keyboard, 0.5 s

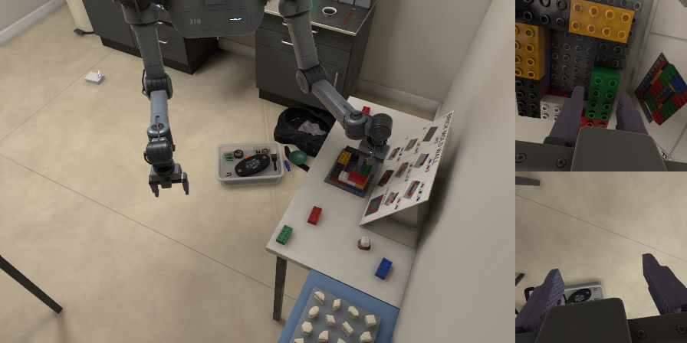R -313 1116 792, 0 100 0, -100 0 -9, 94. L 388 1115 892, 0 100 0, 87 0 -50, 40. Base. Camera 1193, -1 79 62, 100 1 0

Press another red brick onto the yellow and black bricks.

L> d16 r13 w86
